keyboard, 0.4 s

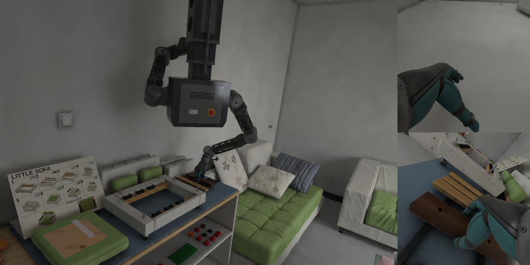R 82 822 1789, 0 100 -1, -63 -1 -78, 45, tips 15 16 124, 23 76 126, 6 76 125, -10 43 56. L -21 -47 2061, -69 54 48, -40 27 -87, 96, tips 15 12 123, 21 -106 124, 4 -106 125, -13 -107 122. Base. Camera 864, 2 25 97, 100 -9 0

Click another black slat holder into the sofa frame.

R> z13 thumb -1 -30 4 index 1 19 2 middle 1 20 3 ring 0 -1 2
